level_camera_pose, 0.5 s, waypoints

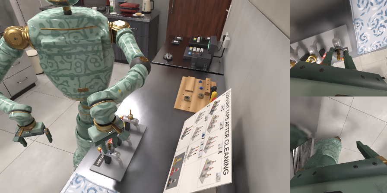R -539 738 547, 0 100 0, -97 0 -24, 110. L -119 537 380, 0 100 0, -78 0 -62, 32. Base. Camera 1561, 1 61 79, 100 -2 0
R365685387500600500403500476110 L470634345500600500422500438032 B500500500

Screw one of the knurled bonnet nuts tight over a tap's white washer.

L470634345499600500409499541022
